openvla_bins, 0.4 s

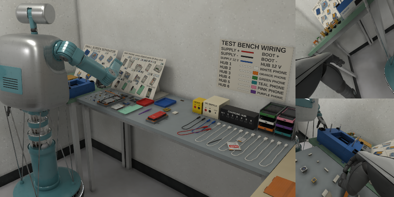R -344 -71 2195, -14 98 11, -85 -18 50, 0, tips 18 35 106, 19 55 108, 7 44 67. L -929 92 2100, 1 93 35, -44 32 -84, 96, tips 15 12 123, 21 -106 124, 4 -106 125. Base. Camera 1543, -1 -93 -36

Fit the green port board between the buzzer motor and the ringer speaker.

137 138 82 128 138 132 0 128 128 128 128 128 128 128 128 128 128 128 128 128 128 128 255 128 128 128 128 128 128 128 128 128 128 128 128
